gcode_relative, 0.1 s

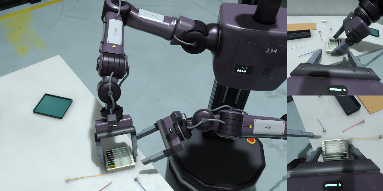R 516 -425 28, 51 22 -83, 39 -92 -1, 94. L 488 -355 45, 35 -84 -41, -92 -38 0, 86. Camera 1018 -276 826, -69 -10 -71, -16 99 1

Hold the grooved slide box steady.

T1 G91 G1 X-0.4 Y-0.3 Z6.8 A1.0 B-2.7 C0.0 S94.0
T2 G91 G1 X3.7 Y-7.9 Z-5.7
